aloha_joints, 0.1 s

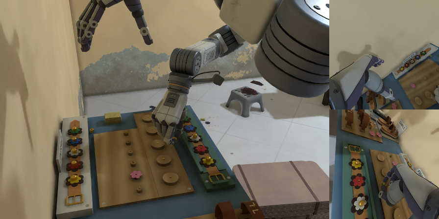R joints 37 42 -56 111 53 -60 1, 482 -91 26, 0 0 -100, 58 82 0, 2, tips 18 34 106, 18 57 108, 7 44 64, -10 41 58, -22 41 52. L joints 94 19 -69 89 59 -97 63, 611 27 355, 0 0 -100, -100 0 0, 96, tips 15 12 123, 21 -106 124, 4 -106 125, -13 -107 122, -28 -104 102. Torso joints 706. Base. Camera 608 659 546, -12 -87 -48, -99 14 -1
[1.641, 0.331, -1.206, 1.561, 1.024, -1.700, 1.093, 1.00, 0.015, 0.012, 0.123, 0.021, -0.106, 0.124, 0.004, -0.106, 0.125, -0.013, -0.107, 0.122, -0.028, -0.104, 0.102, 0.654, 0.725, -0.980, 1.938, 0.922, -1.049, 0.015, 0.02, 0.018, 0.034, 0.106, 0.018, 0.057, 0.108, 0.007, 0.044, 0.064, -0.010, 0.041, 0.058, -0.022, 0.041, 0.052, 0.706, 0.000, 0.000, 0.000]

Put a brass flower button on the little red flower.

[1.641, 0.330, -1.207, 1.560, 1.023, -1.699, 1.092, 1.00, 0.015, 0.012, 0.123, 0.021, -0.106, 0.124, 0.004, -0.106, 0.125, -0.013, -0.107, 0.122, -0.028, -0.104, 0.102, 0.595, 0.739, -0.996, 2.060, 0.829, -1.077, 0.117, 0.00, 0.018, 0.038, 0.104, 0.019, 0.054, 0.107, 0.007, 0.045, 0.065, -0.010, 0.041, 0.058, -0.021, 0.041, 0.053, 0.706, 0.000, 0.000, 0.000]
